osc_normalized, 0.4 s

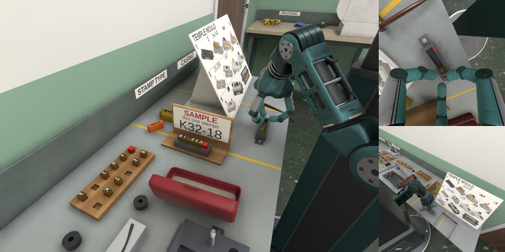R -20 -254 49, 1 2 -100, 65 76 2, 21, tips 0 -19 136, 16 9 136, -16 9 136. Base. Camera 497 -52 395, -57 -57 -59, -71 71 0

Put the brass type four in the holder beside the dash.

[0.258, -0.171, 0.374, -0.075, 0.013, -0.001, 0.71, 0.000, 0.000, 0.000, 0.000, 0.000, 0.000, 0.000, 0.000, 0.000, 0.000, 0.000, 0.000]
